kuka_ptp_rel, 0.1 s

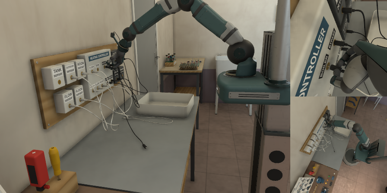R joints 10 39 80 29 106, 768 -93 354, 65 47 -59, 0 -78 -63, 2, tips 18 33 107, 18 57 109, 6 45 65. Torso joints 757. Base. Camera 173 1135 566, 28 -92 -28, -96 -28 -5

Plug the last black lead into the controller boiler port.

PTP_REL {A1 0.04, A2 0.38, A3 -1.23, A4 1.97, A5 -0.91}
GRIP(0.0)
SET_index({index_x 0.9, index_y -1.8, index_z -0.8})
SET_middle({middle_x 0.0, middle_y 0.0, middle_z -1.1})
